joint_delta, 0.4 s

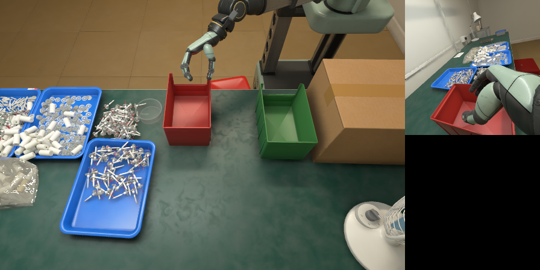R joints 57 95 109 119 21 -39 39, 559 -627 190, 77 4 -64, 5 -100 0, 44, tips 15 18 124, 21 76 126, 4 76 125, -12 76 121. Torso joints 490. Camera 1115 -604 759, -51 -2 -86, -1 100 -1

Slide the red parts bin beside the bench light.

R550487537537528505464501t500500500i500500500m500500500r500500500
